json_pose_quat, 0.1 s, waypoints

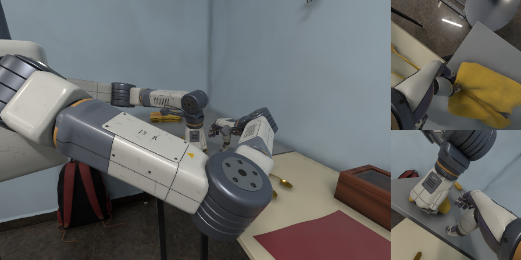R 578 -194 873, 13 49 -86, 24 83 50, 64, tips 15 7 125, 21 86 126, 4 86 126, -12 87 121, -27 89 109. L 524 -107 819, 46 53 -71, 47 53 70, 0, tips 15 -38 126, 22 -51 126, 3 -49 126, -13 -47 121, -27 -49 110. Camera 36 -628 1142, 67 68 -31, 71 -70 0
{"right": {"position": [0.578, -0.194, 0.873], "rotation": [0.032, 0.133, 0.956, 0.258], "gripper": 0.064, "thumb": [0.015, 0.007, 0.125], "index": [0.021, 0.086, 0.126], "middle": [0.004, 0.086, 0.126], "ring": [-0.012, 0.087, 0.121], "little": [-0.027, 0.089, 0.109]}, "left": {"position": [0.524, -0.107, 0.819], "rotation": [0.134, 0.325, 0.866, 0.357], "gripper": 0.000, "thumb": [0.015, -0.038, 0.126], "index": [0.022, -0.051, 0.126], "middle": [0.003, -0.049, 0.126], "ring": [-0.013, -0.047, 0.121], "little": [-0.027, -0.049, 0.110]}}

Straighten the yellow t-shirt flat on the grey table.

{"right": {"position": [0.582, -0.167, 0.858], "rotation": [0.020, 0.077, 0.947, 0.313], "gripper": 0.065, "index": [0.021, 0.087, 0.126]}, "left": {"position": [0.524, -0.106, 0.827], "rotation": [0.133, 0.325, 0.866, 0.356], "thumb": [0.019, -0.073, 0.109], "index": [0.019, -0.032, 0.118], "middle": [0.004, -0.039, 0.121], "little": [-0.028, -0.050, 0.109]}}
